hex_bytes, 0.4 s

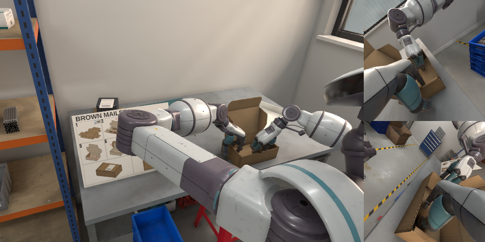R 437 776 1049, -10 98 19, -91 -1 -41, 14, tips 21 34 153, 23 83 155, 8 54 93. L 287 739 998, 0 100 -1, -91 -1 -41, 28, tips 21 -25 153, 22 -93 155, 8 -54 92. Base. Camera 800, 3 51 86, 100 -6 0

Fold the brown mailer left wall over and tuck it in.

800800800800800800DB780C80D7FC80D7FC7F880080080080184385974D8017FDC6F800800800800800800800800800800800800
